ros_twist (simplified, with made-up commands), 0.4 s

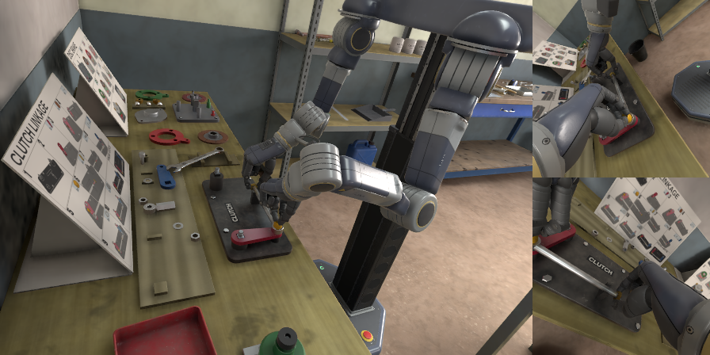R 435 4 45, 12 0 -99, 99 -2 12, 6, tips 15 29 125, 16 58 125, 7 44 67, -10 40 59, -21 40 53. L 434 184 71, 1 -2 -100, 2 100 -2, 0, tips 15 -41 123, 24 -55 126, 6 -53 122, -10 -41 60, -22 -41 54. Base. Camera 743 694 527, -38 -77 -51, -92 36 15

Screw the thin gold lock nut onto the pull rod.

right_twist: {linear: {x: 0.004, y: 0.002, z: -0.001}, angular: {x: 0.02, y: 0.73, z: -0.01}}
right_gripper: {position: 0.000}
right_thumb: {thumb_x: 0.000, thumb_y: 0.000, thumb_z: 0.000}
right_index: {index_x: 0.000, index_y: 0.000, index_z: 0.000}
right_middle: {middle_x: 0.000, middle_y: 0.002, middle_z: -0.006}
right_ring: {ring_x: -0.001, ring_y: 0.002, ring_z: -0.003}
right_little: {little_x: 0.000, little_y: 0.001, little_z: -0.003}
left_twist: {linear: {x: 0.000, y: 0.000, z: 0.000}, angular: {x: 0.00, y: 0.00, z: 0.00}}
left_gripper: {position: 0.000}
left_thumb: {thumb_x: 0.000, thumb_y: 0.000, thumb_z: 0.000}
left_index: {index_x: 0.000, index_y: 0.000, index_z: 0.000}
left_middle: {middle_x: 0.000, middle_y: 0.000, middle_z: 0.000}
left_ring: {ring_x: 0.000, ring_y: 0.000, ring_z: 0.000}
left_little: {little_x: 0.000, little_y: 0.000, little_z: 0.000}
cmd_vel: {linear: {x: 0.000, y: 0.000}, angular: {z: 0.000}}
